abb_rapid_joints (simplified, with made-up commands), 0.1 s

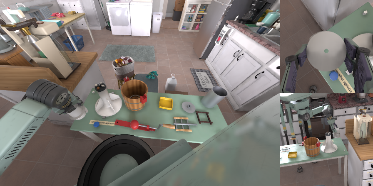R joints -94 90 74 139 104 89 -66, 612 179 781, 44 19 -88, 38 -92 0, 68. Torso joints 495. Base. Camera 224 -34 1218, 56 -28 -78, -45 -90 0
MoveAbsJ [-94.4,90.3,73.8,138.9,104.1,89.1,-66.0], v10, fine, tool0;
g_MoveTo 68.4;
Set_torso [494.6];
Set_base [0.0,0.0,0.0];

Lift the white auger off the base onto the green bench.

MoveAbsJ [-94.4,87.5,81.7,139.1,112.4,87.1,-68.7], v400, fine, tool0;
g_MoveTo 59.1;
Set_base [0.1,0.2,0.0];
